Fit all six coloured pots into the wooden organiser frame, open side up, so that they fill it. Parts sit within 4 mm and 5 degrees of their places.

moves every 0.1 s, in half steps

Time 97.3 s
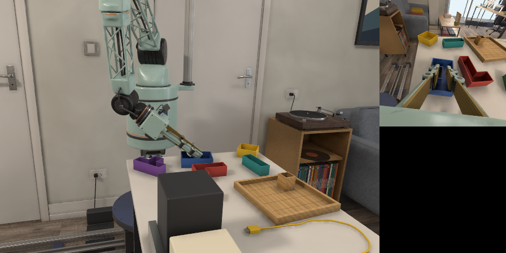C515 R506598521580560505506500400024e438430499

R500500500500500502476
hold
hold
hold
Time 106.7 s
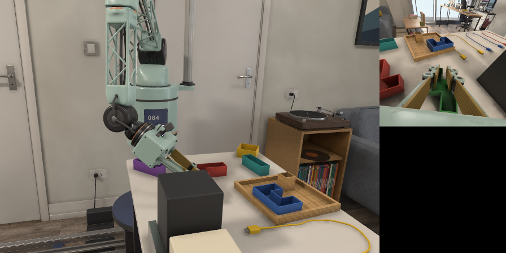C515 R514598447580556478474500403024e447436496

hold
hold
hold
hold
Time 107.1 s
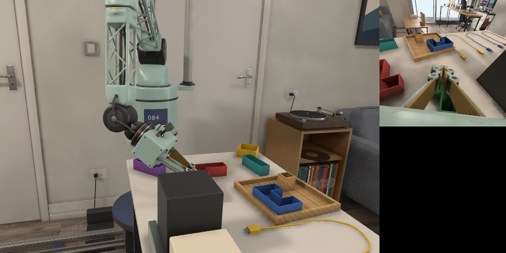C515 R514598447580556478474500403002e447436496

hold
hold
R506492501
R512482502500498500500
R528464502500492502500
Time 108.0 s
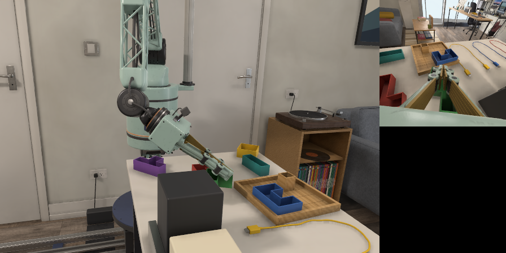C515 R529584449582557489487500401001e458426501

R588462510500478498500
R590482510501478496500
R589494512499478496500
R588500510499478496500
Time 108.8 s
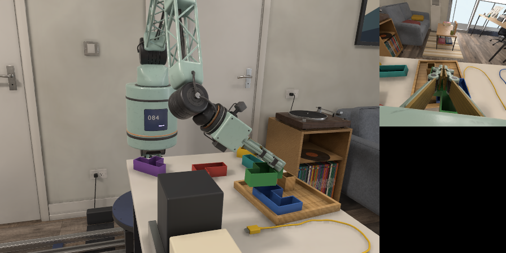C515 R569579454580557518522500402001e485433502

R584508509500480498500
R570508507498484498500
R554508506498490498500
R534504505499496496500
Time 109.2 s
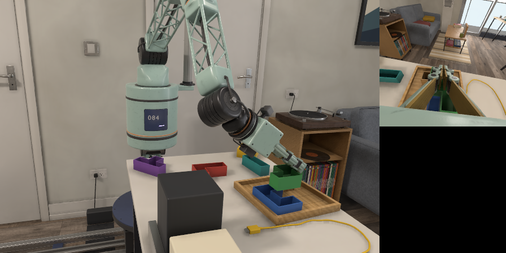C515 R585581456577557530536501407001e496441501

R516504502498498498500
hold
hold
hold
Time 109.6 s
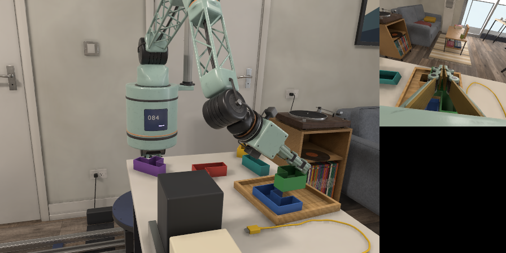C515 R587582456577556530536500407001e497443501

R500504498
R500508498
R500514500
R500518500
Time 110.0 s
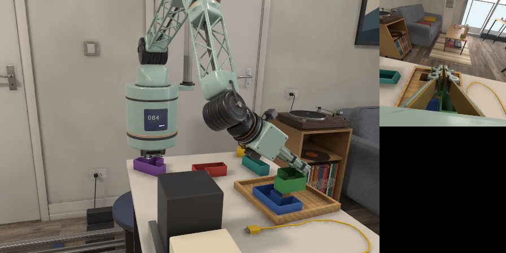C515 R587583456577556530537500407001e498444500

R500518500500502500500
R500516500
R498516500
R498518500
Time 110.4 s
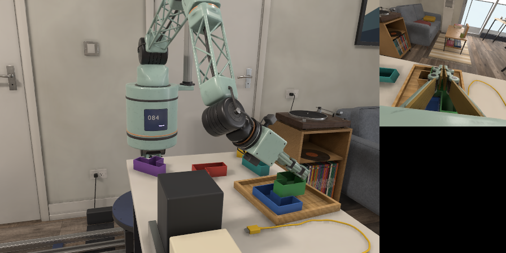C515 R587587456577556530536500407001e498447499

R498518502500498500500
R498518500
R498518500
R498518500
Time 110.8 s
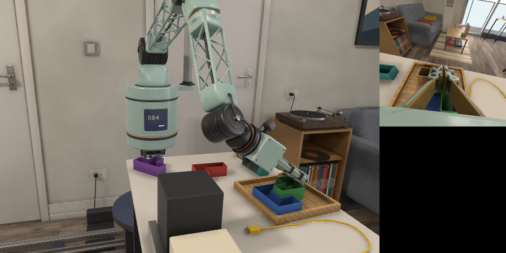C515 R586591456577556531537500407001e498451498

R500520500
R500518500
R500512500
R500506500
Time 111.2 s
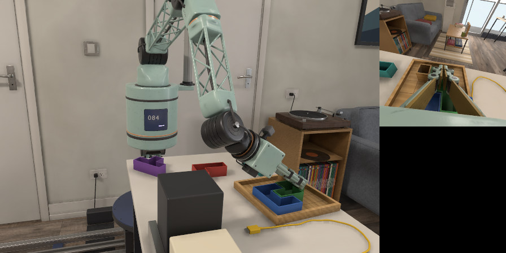C515 R586595456577556531537500407001e498454497

R500504500
hold
hold
R500500500500500500518
hold
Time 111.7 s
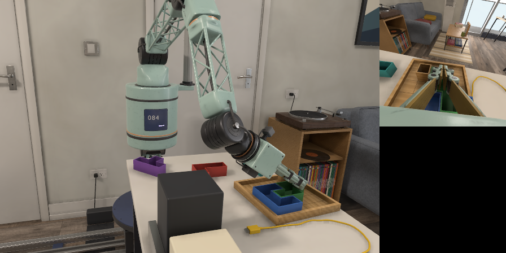C515 R586596456577556530537500407001e498454497

hold
hold
hold
hold
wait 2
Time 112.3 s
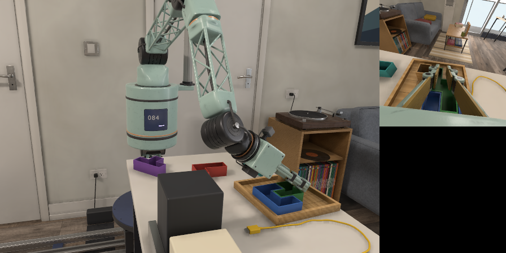C515 R586596456577556530537500407024e498454497

R500490500
R498478502
R484462510
R471452520
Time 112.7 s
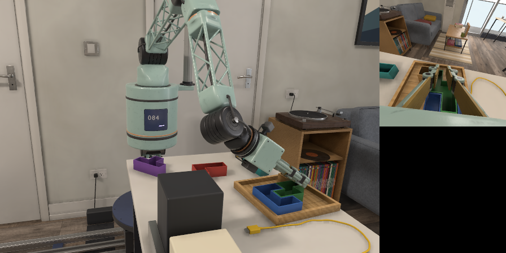C515 R585591457577556530536500407024e497449498

R450456535502502500500
R434470548502502502500
R425484555500502502500
R420494556502502502500
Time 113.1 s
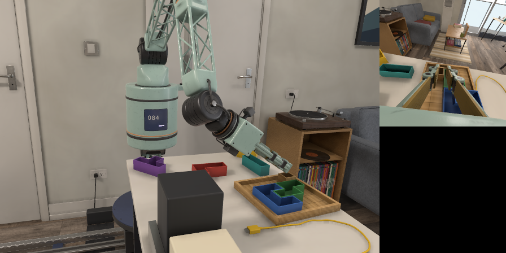C515 R572584466578557526533499406024e489435502

R418500560
R418502560502498502500
R418502560502500502500
R418500558504500503500
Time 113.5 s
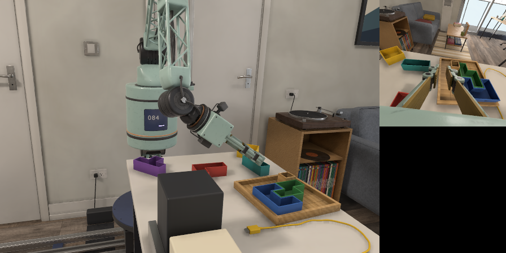C515 R553584479579557523529498404024e478427503

R418504558503498505500
R418506560501498504500
R418508560502500502500
R420510558504500503500
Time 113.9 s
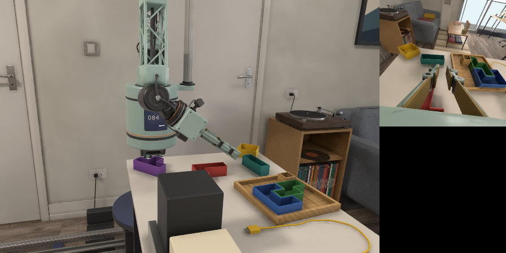C515 R535585492579558521527498404024e465422504

R429510550
R443510540502498502500
R463508527
R481504515
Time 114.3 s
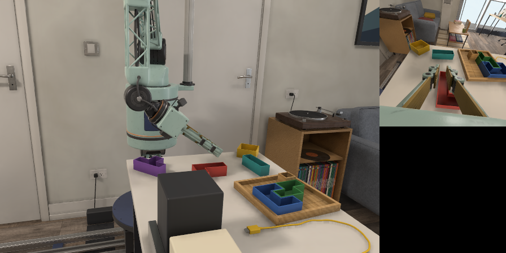C515 R523586501579558520525499403024e455421504

R493504505
R498502500502498502500
hold
hold
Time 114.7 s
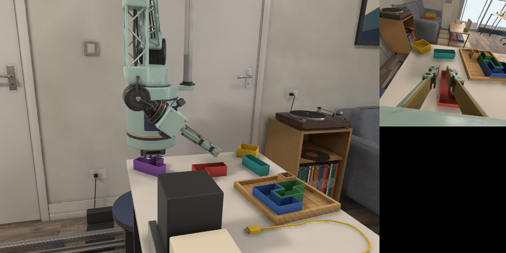C515 R522587502578558521526500403024e455421504

R504506501
R508512503
R512524504502500502500
R515532504
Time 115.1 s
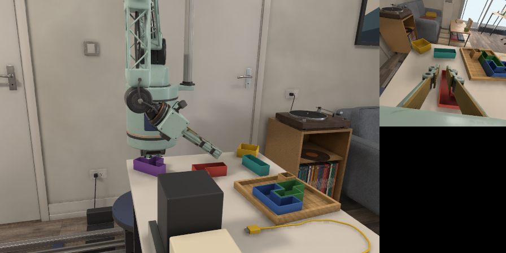C515 R523589502578559522526501404024e456423502

R517536505
R517534505498500500500
R512524504
R508516503
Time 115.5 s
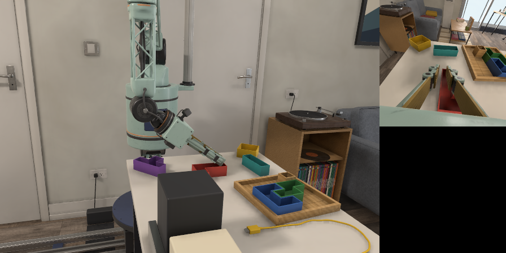C515 R527597503578559522527500404024e460430499

R502506500
hold
hold
R500500500500500500476
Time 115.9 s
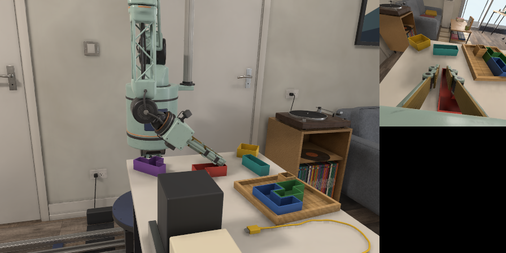C515 R527597503578559522527500404024e460430499

hold
hold
hold
R500500500
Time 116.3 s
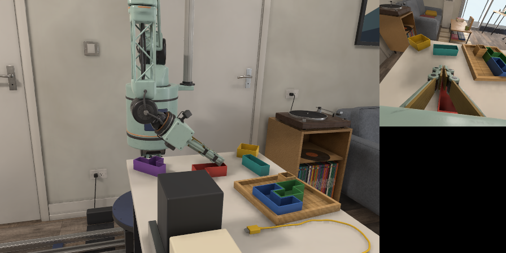C515 R527597503578559522527500404002e460430499

hold
hold
hold
R504492499
R510482498
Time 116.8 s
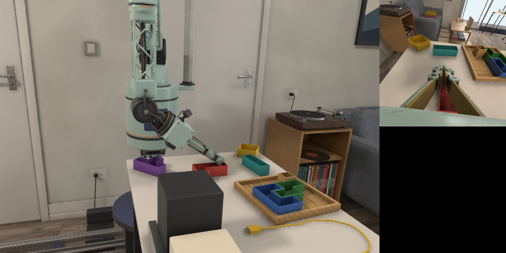C515 R528596503578559522527500404001e460430499

R525468494500498502500
R542454490
R561442485500496500500
R574438479500496498500
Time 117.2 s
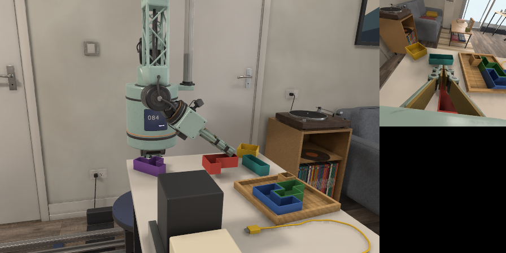C515 R538585500577560524529501404001e468421505

R580448478500496498500
R582462479500496498500
R583478477499498496500
R582490479499498496500
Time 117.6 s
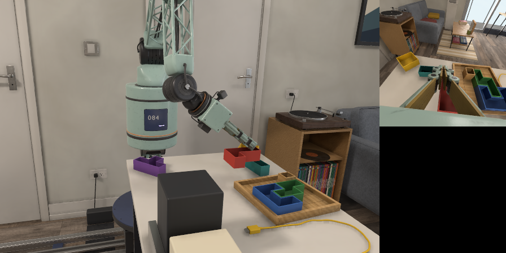C515 R557578495575560527533502406001e482416511

R582500479499498496500
R582504479
R580508478498500498500
R576510480498500498500
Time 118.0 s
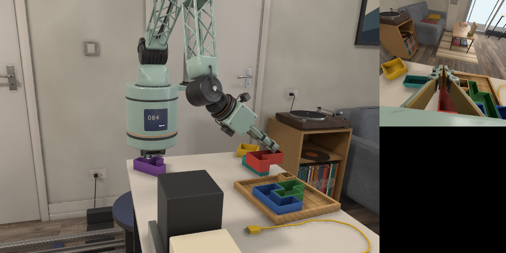C515 R575579491575560530536502407001e494420511

R564512482498500498500
R549510487498500498500
R528508492
R513506494
